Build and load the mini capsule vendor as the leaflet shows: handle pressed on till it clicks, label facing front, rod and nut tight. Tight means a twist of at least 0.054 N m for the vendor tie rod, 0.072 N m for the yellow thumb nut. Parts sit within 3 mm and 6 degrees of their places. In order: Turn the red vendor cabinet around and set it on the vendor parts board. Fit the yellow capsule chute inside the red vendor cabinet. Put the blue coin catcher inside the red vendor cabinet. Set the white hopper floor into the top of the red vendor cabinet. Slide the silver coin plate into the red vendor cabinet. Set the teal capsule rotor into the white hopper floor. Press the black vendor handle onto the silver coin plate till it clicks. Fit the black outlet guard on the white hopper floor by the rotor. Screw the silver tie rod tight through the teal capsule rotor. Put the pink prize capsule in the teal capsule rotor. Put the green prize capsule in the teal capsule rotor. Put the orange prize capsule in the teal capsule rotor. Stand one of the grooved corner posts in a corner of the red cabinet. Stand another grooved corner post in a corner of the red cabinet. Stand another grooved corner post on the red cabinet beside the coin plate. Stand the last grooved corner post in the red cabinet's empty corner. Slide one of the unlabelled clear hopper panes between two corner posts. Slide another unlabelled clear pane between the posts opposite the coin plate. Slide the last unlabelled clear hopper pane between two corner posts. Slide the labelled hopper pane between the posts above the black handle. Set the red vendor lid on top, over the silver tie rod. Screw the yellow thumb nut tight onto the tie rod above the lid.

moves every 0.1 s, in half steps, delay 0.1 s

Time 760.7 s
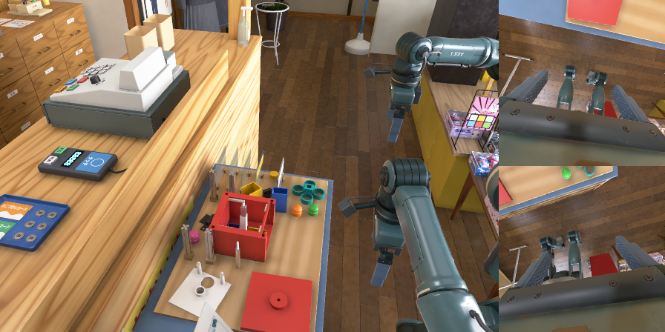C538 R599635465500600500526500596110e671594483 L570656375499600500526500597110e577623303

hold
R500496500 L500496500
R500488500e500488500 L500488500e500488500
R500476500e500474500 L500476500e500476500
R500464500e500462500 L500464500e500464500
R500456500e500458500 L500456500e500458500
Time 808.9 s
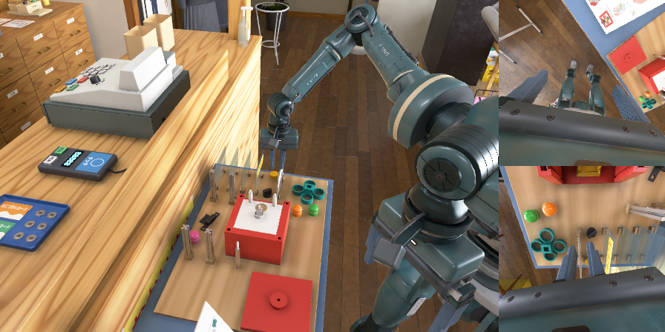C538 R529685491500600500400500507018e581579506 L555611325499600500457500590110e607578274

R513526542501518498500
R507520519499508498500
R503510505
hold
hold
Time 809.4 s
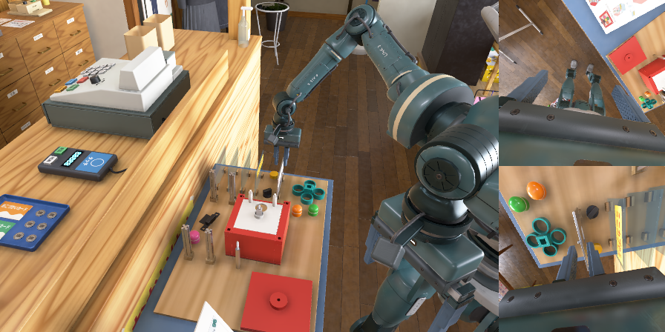C538 R532691502500600500402500522018e582579506 L555611325499600500457500590110e607578274

hold
R502512506
R501524512e495518505
R500534508e491524506
R499536502e486524504
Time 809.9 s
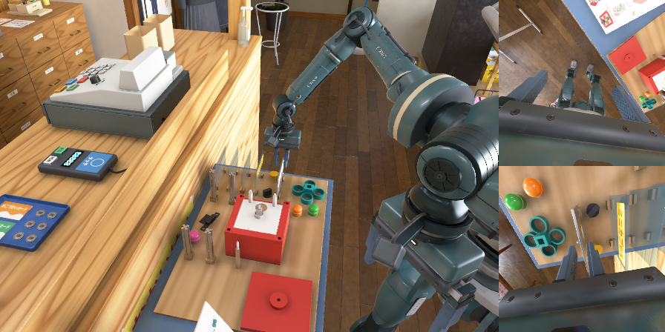C538 R533694503501600500402501522018e581581507 L555611325499600500457500591110e607578274

R502524499e490514501
R500508500501500502482e498504501
hold
hold
hold
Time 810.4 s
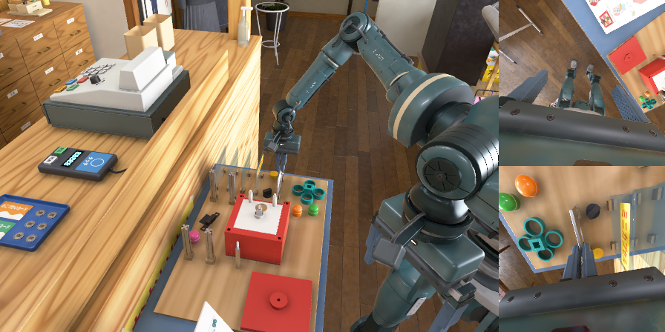C538 R533698503500600500402500522004e579584507 L555611325499600500457500590110e607578274

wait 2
R500496500
R500476500
R500450500
R500418500
R502396499500498500500
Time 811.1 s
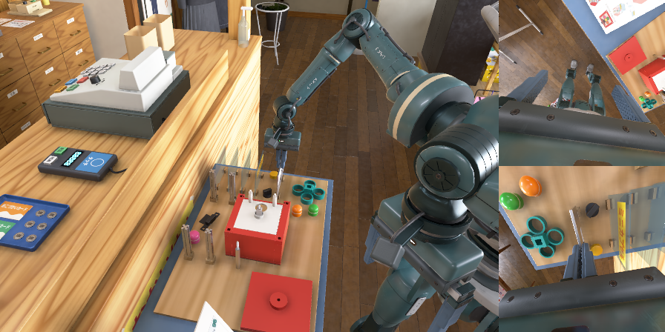C538 R533693504500600500402500522003e582581507 L555611325499600500457500590110e607578274

R497386490499486502500e557448489
R490392478495470505500e558464493
R484418463492452510500
R479450452489438513500
R477476446488430516500
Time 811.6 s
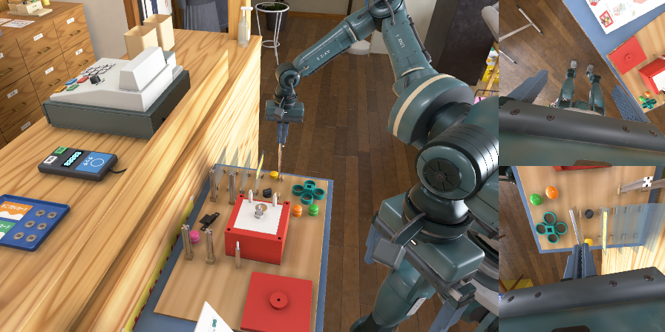C538 R531666499496600497400496502003e595570505 L556611325499600500457500590110e607578274

R475488445488430516500
R477498444490430515500
R479500444490430517500
R479500444488430518500e492542515
R479500444488430516500e485544514
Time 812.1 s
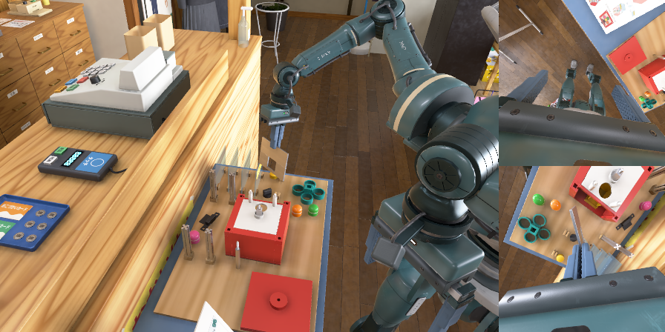C538 R524663484489598481421480443003e596576508 L555611325499600500457500591110e607578274

R479502446490432515500e478542512
R483506451490436515500
R487516458491446513500
R490528470492462510500
R493538483495480505500
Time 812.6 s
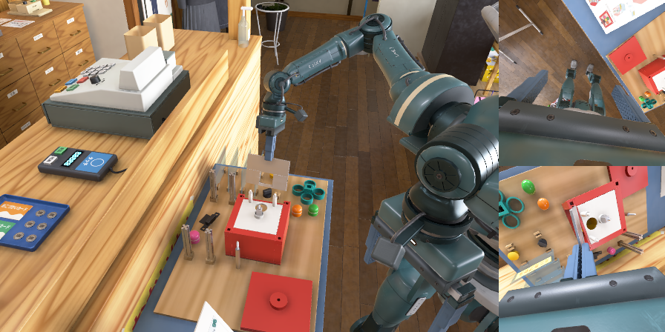C538 R520665471492594466469465411003e590587510 L555611325499600500457500591110e607578274

R498538494499492502500
R500526500
R500508500
hold
hold
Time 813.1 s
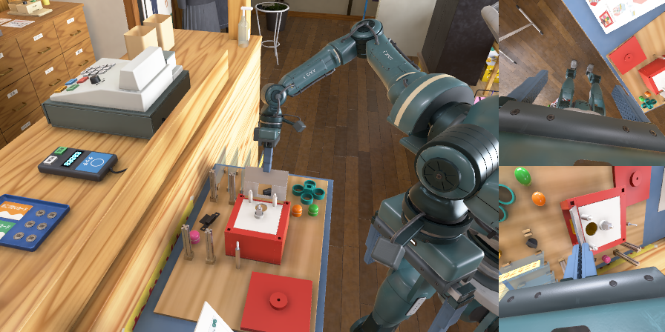C538 R519673468493593464479463410003e587590510 L555611325499600500457500590110e607578274

R499506502499502498500
R497512503
R497510503
R498504501
R500502500504500501500
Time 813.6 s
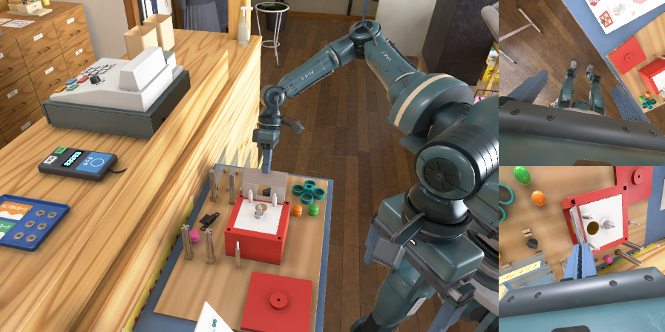C538 R518674469494593463478463410003e586590510 L555611325499600500457500590110e607578274

R501500498506500500500
R500498494512500499500
R497498488518500497500
R496498485521500494500
R497498482523500494500
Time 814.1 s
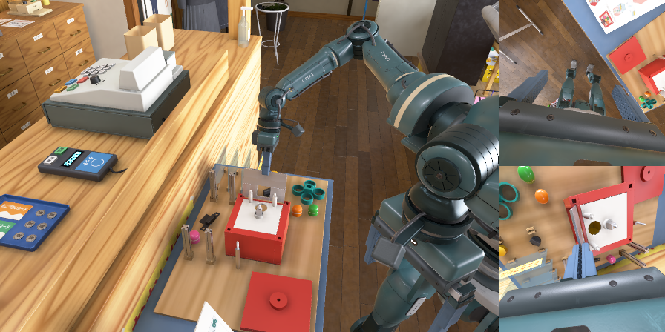C538 R518674467495596474477473406003e584590510 L555611325499600500457500590110e607578274

R497498482526500495500
R497500480526502495500
R493500483524502496500
R494500485522500496500
R495500491512500499500
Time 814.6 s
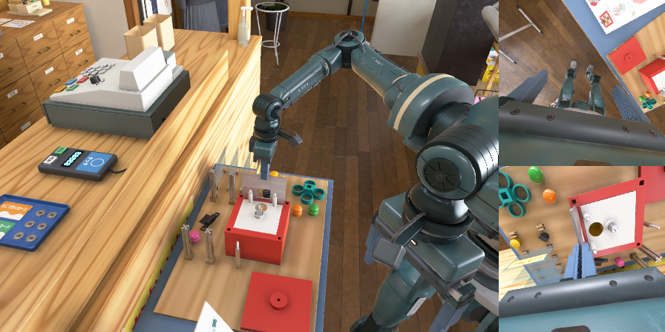C538 R517674462501600496476496403003e575596508 L555611325499600500457500590110e607578274

hold
hold
R498520501500500500500
R498540501
R496558501
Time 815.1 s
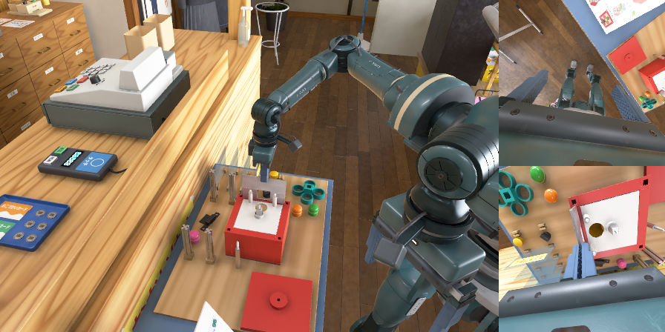C538 R517677461502600500476500403003e572599507 L556611325499600500457500591110e607578274

R496560501
R496558501
R496556501
R496544501
R496532501
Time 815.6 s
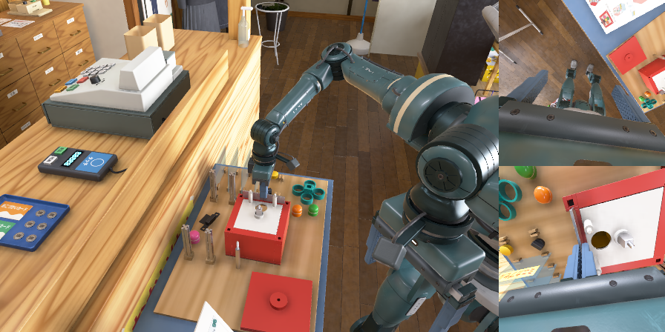C538 R517692461502600500476500403003e568604505 L556611325499600500457500590110e607578274

R496516501
hold
hold
hold
R496504501500500500514
R496504501500500500510
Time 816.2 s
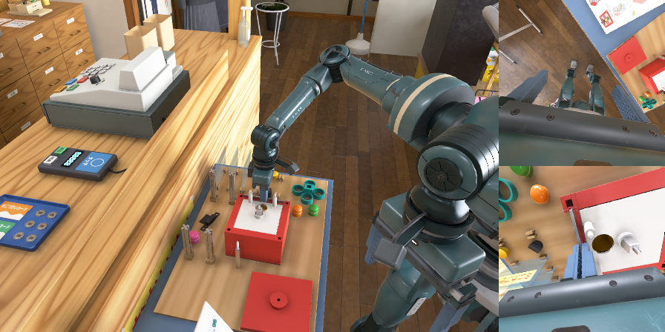C538 R517694461502600500476500403003e567606505 L556611325499600500457500590110e607578274

hold
hold
R499492498
R499468498
R503440503
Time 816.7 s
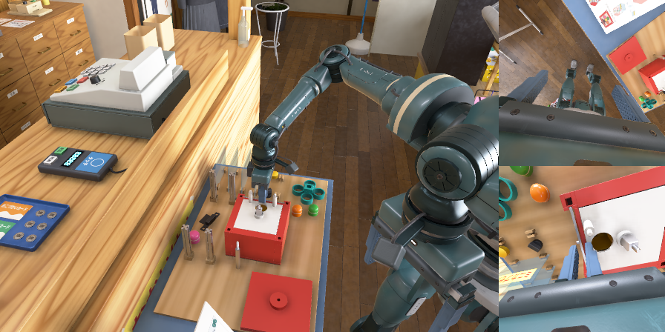C538 R517693461502600500476500403013e567606505 L555611325499600500457500590110e607578274

R511422510
R521430517
R534458528500502500500
R550492540e554454515
R564526553e555452510
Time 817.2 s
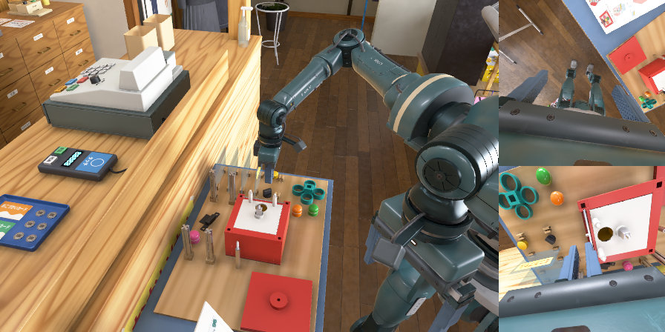C538 R522678466501600500475500403013e575595508 L555611325499600500457500590110e607578274

R574550559500502500530
R580564566500502500500
R582570567
R583572569500502500500
R577566564500504500500
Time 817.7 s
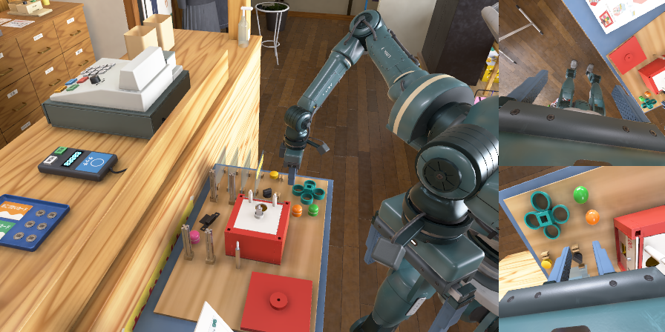C538 R543693483501600500474500403041e586584509 L555611325499600500457500591110e607578274

R569556556
R553548544e501506502
R531538525
R513526511
R505512505500502500500
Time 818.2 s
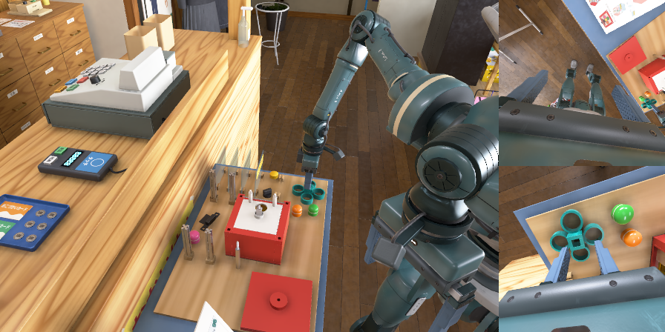C538 R557706494501600500473500404043e586583509 L555611325499600500457500591110e607578274

hold
hold
R500500500
R501506504
R505516509
R505526509502498501500
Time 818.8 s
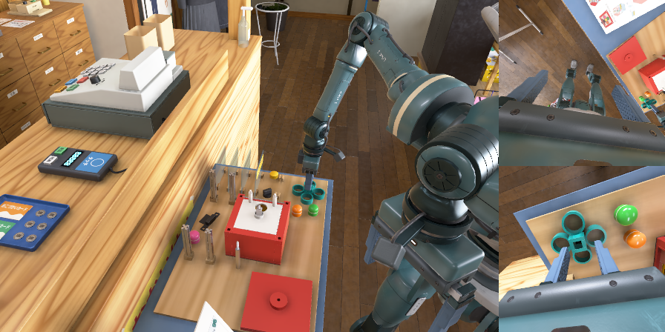C538 R557707495500600500472500404043e586584509 L555611325499600500457500590110e607578274

R501534504
R501530502500500500500
hold
R500502500500500500460
R500498500500500500460
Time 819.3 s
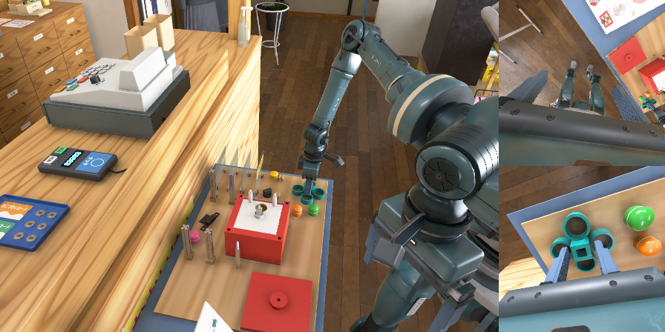C538 R558713496500600501473501404043e582589509 L555611325499600500457500591110e607578274

R500500500500500500463
hold
hold
hold
R500488500
R500466500
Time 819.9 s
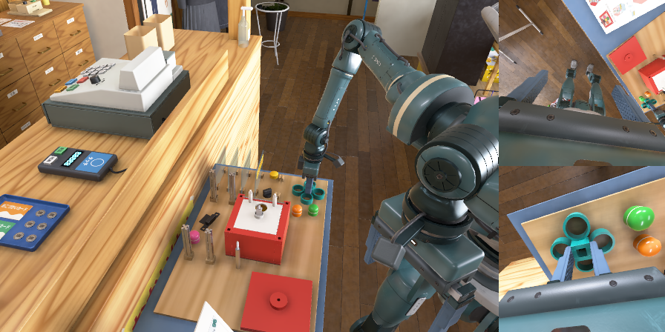C538 R558713496500600501473501404029e582589509 L555611325499600500457500590110e607578274

R500438500
R502410499
R499392498e566424484
R497386495e573428478
R487396483e560444478
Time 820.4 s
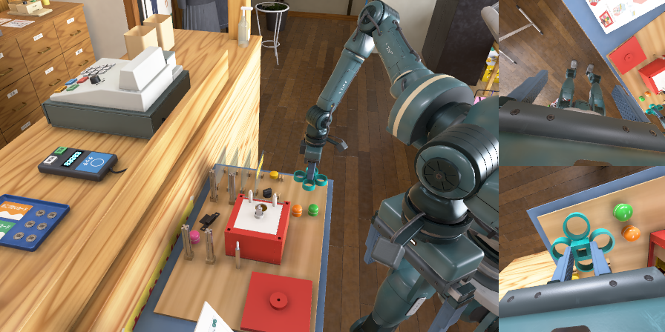C538 R558695496500600501473501404029e593575507 L555611325499600500457500591110e607578274

R473412468e537464482
R455434448500498500500e504486493
R440458429e470510504
R428476418500498500500e443532511
R422486411e427550515
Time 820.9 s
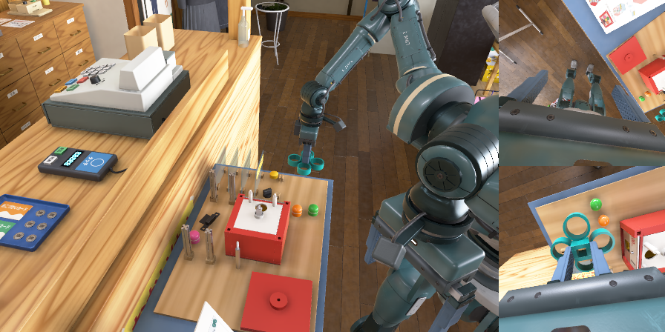C538 R548674485500600501473501404029e599567504 L556611325499600500457500590110e607578274

R420490410500498500500
R417490408
R419492408501498502500
R419492408
R426496416
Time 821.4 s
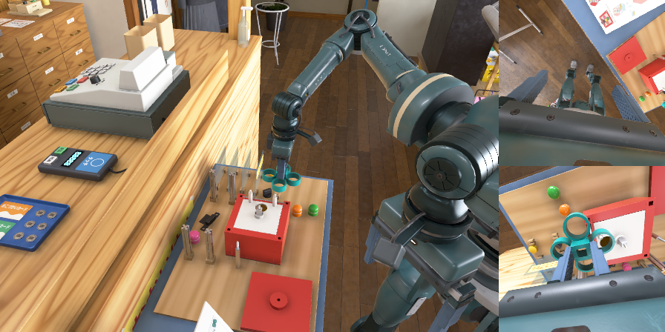C538 R527671461500600501475501403029e577586507 L555611325499600500457500590110e607578274

R438506432
R455522450499498502500
R473538470
R489544489
R497544497500500500500
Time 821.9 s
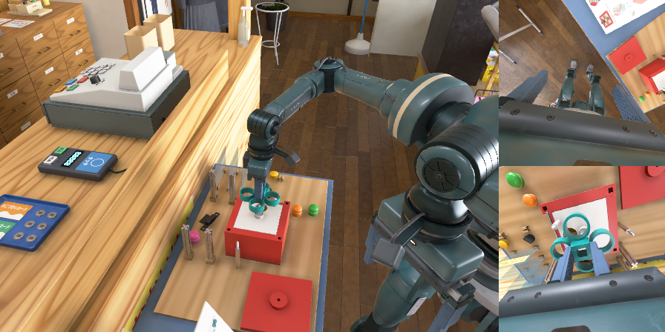C538 R513675445500600501476501403029e561614501 L555611325499600500457500591110e607578274

R499532498
R502516499
hold
hold
R500500500
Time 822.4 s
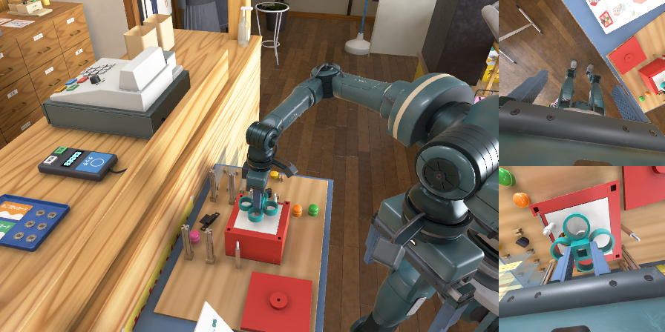C538 R513682445500600501476501403029e561616500 L555611325499600500457500590110e607578274

hold
hold
R503508497
R505516495498498499500
R503518495
R499514498
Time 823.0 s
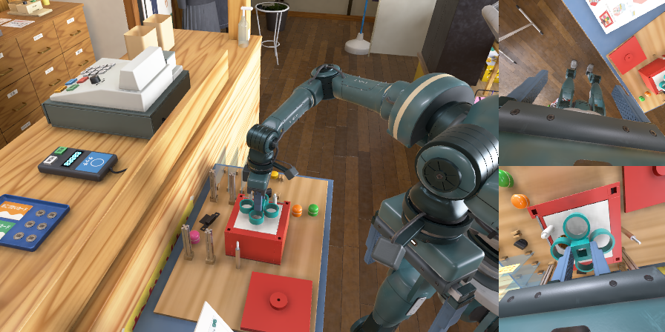C538 R513685444500600500477500403029e561617500 L555611325499600500457500590110e607578274

R500508500
hold
hold
R500512500
R500522500
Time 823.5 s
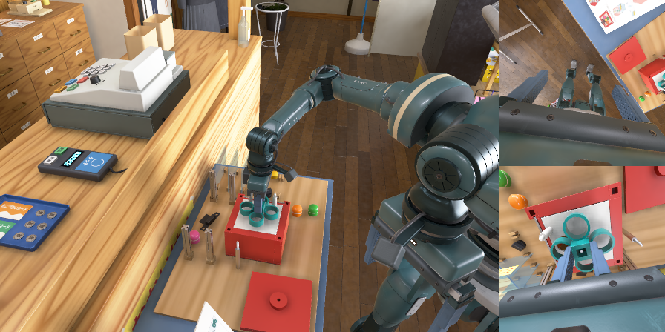C538 R513686444500600500477500403029e561618500 L555611325499600500457500590110e607578274

R500518500
hold
hold
R500502500500500500514
R500502500500500500509
hold
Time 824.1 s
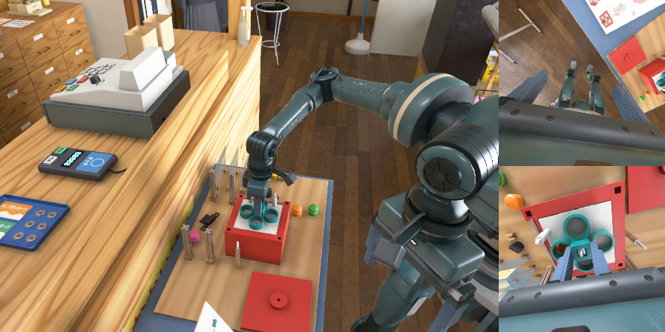C538 R513689444500600500477500403029e561619500 L555611325499600500457500590110e607578274

hold
R500496500
R501474504502502501500
R501452510503504503500
R504442530509514510500
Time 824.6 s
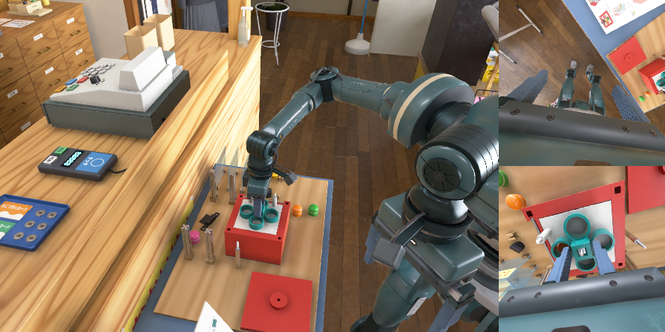C538 R513687444500600500477500403038e561618500 L555611325499600500457500590110e607578274

R506446552515528519500
R508462577524540527500
R511480594528550534500
R513492604531554537500
R516496607533556537500
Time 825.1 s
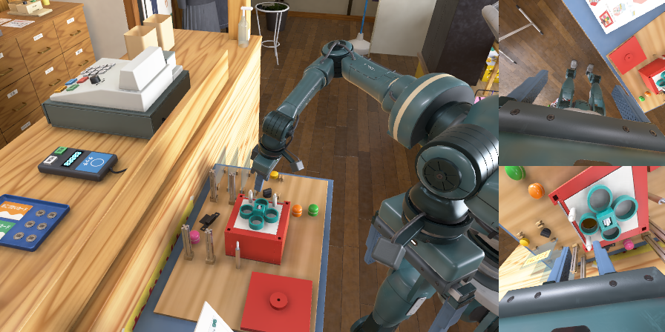C538 R515676460483597519450508414038e568599505 L555611325499600500457500590110e607578274

R516502607531556537500e517472502
R516510605531556537500e507490502
R514528591527548532500e491518498
R514550577524540527500
R509574547515528517500
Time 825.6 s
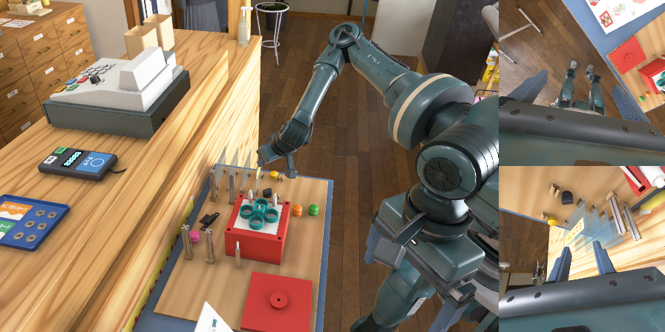C538 R519678488472578556413505451038e571592506 L556611325499600500457500591110e607578274

R505588526509516510500
R503592510
R501588502
R499574498
R501558496
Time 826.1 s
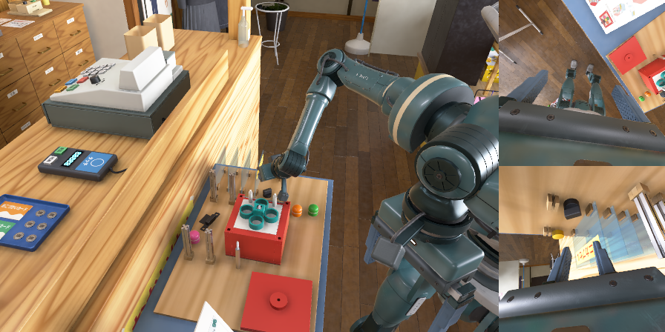C538 R521697495474570566407500463038e566610504 L555611325499600500457500591110e607578274

R501530498
hold
R500500500
hold
R501502502
R502510506500498500500
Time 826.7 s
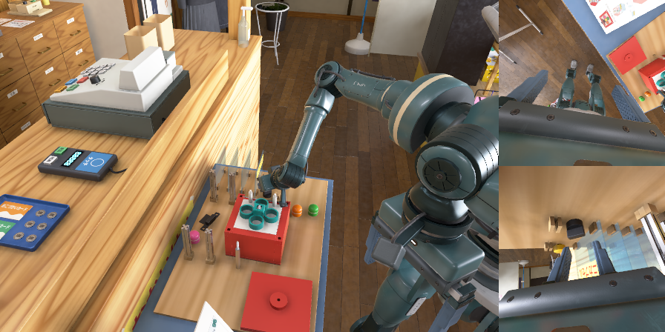C538 R521707495474570566407500463038e566617503 L555611325499600500457500590110e607578274

R505522509
R506534507498498501500
R502536501
R500524500
R500508500500500500463
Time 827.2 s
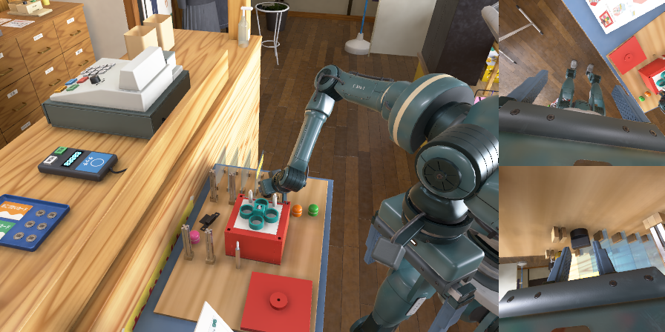C538 R522714496473571565408500461038e566620503 L555611325499600500457500590110e607578274

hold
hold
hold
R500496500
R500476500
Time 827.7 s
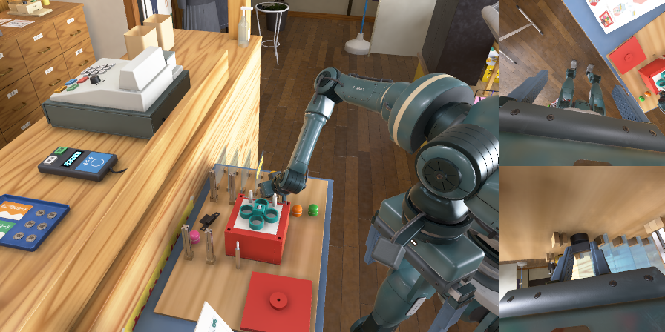C538 R522715496473571565408500461029e566621502 L555611325499600500457500590110e607578274

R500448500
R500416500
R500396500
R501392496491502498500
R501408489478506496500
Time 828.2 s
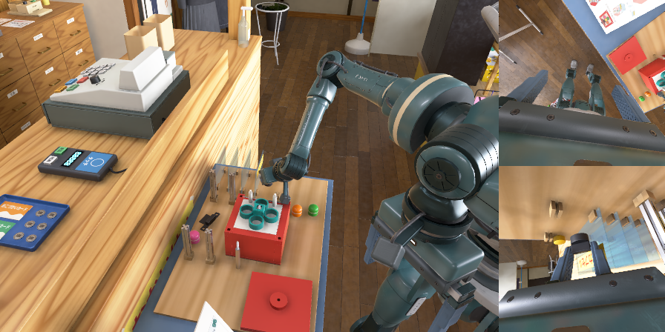C538 R522698496473571565408500461030e567607505 L555611325499600500457500590110e607578274

R501450479457514495500
R499492467438520494500
R500516461430520492500
R499520457428520493500
R499520457428522493500e524488506
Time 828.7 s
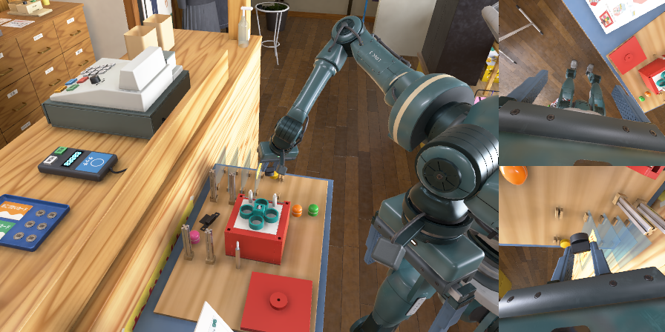C538 R522687490481590539404492474029e574586506 L555611325499600500457500590110e607578274

R497516457430522492500e522510511
R495514458432520493500e520524513
R495512458432520495500
R495510458432520493500
R493508458432520493500
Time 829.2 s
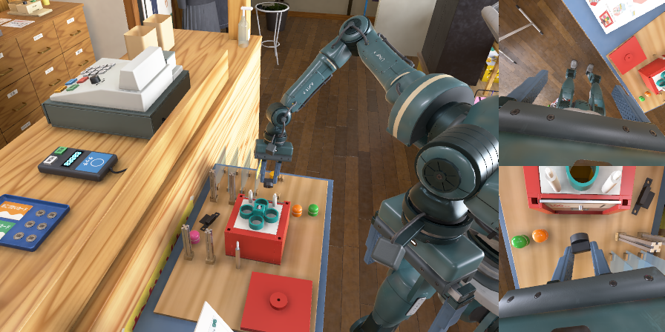C538 R521692480489597480401488500029e580588508 L555611325499600500457500590110e607578274

R493518460436520494500
R493530465443518495500
R492538477462512498500
R495540491
R499530498496500501500
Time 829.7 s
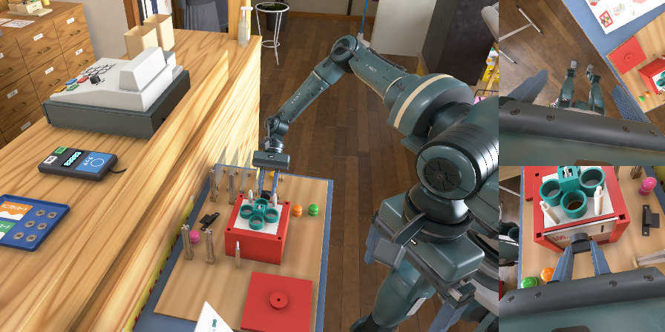C538 R520698471485574434402500522029e575601509 L555611325499600500457500590110e607578274

hold
hold
hold
R497500490502502499500
R496500485
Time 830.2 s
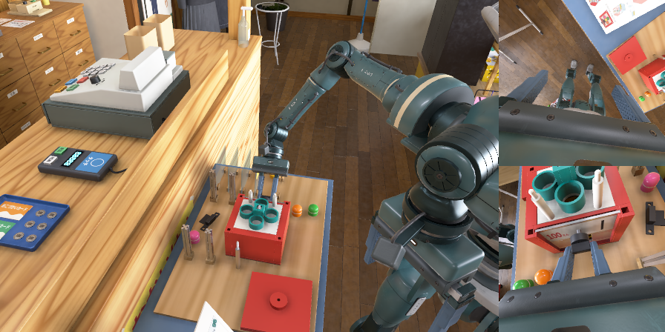C538 R519703470484571431403500522029e573604508 L555611325499600500457500590110e607578274

R497500488499502498500
hold
hold
hold
R499500496
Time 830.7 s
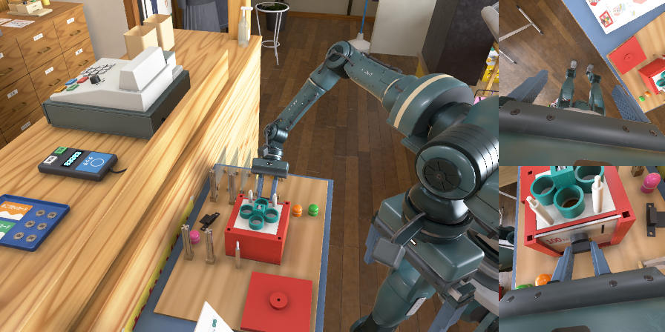C538 R519703468484571432403501524029e572604508 L555611325499600500457500590110e607578274

R498500492
R499500490
R500500492
R500500492
hold
R501500496
R500500500
R501500504
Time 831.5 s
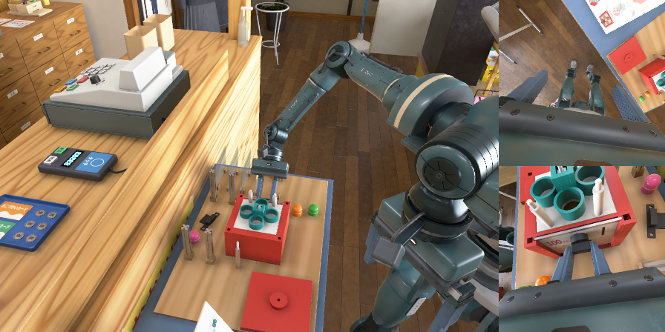C538 R518703467484572432403501524029e572604508 L555611325499600500457500591110e607578274

R502500506
hold
hold
R501500502
R500500500500500500514
R500500500500500500509
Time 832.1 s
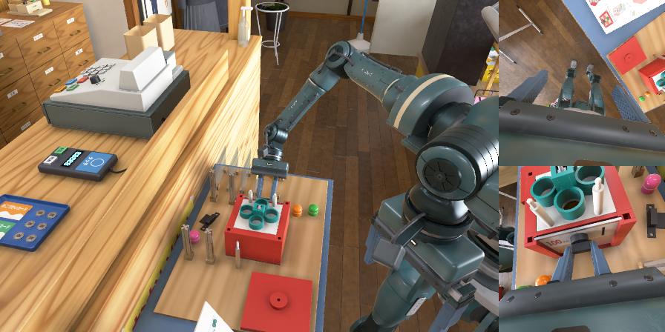C538 R518703467484571432403501524029e572604508 L555611325499600500457500590110e607578274

hold
hold
R501500504
R505498517
R506492531
